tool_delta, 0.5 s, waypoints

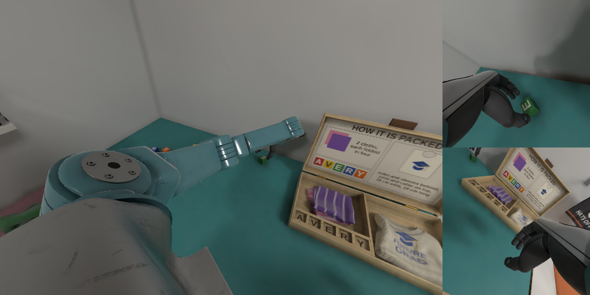R 390 442 -14, 0 100 0, 53 0 85, 31, tips 15 24 124, 21 70 125, 4 70 126. L 194 502 581, -1 100 0, 53 0 -85, 47, tips 15 -16 124, 21 -78 125, 4 -78 125. Base. Head 57 39. Camera 1340, 0 63 78, 100 0 0

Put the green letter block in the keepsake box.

R500500500t500500500i500500500m500499500 L503500502500500499501t500501500i500500500m500500500 B500500500 E500500
